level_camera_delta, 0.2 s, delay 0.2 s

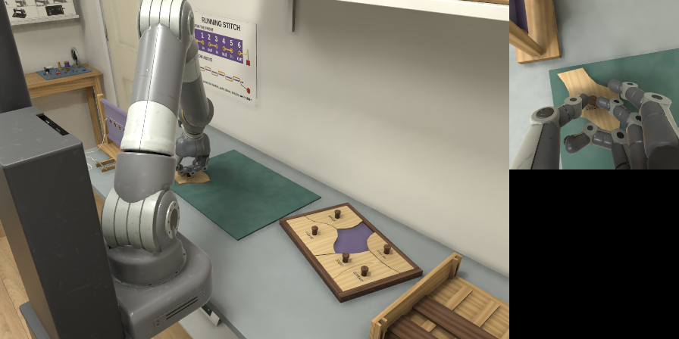R -228 693 1278, -19 90 38, 89 0 45, 11, tips 0 -21 177, 30 33 178, 0 13 174, -30 -25 119. Camera 733, -1 48 88, 100 1 0

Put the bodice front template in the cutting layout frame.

R500479500500500500489t500513495i500500500m500487494r500500499
